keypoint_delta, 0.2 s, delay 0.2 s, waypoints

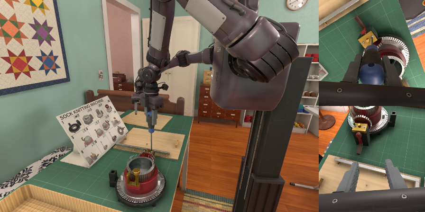R -109 336 893, 4 64 -76, -100 0 -6, 44. L -36 294 672, -1 100 0, 65 1 -76, 33. Base. Camera 560, 0 32 95, 100 0 0

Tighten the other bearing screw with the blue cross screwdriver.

R499500499502500501502500500 L498500500489501541517501458 B500501500
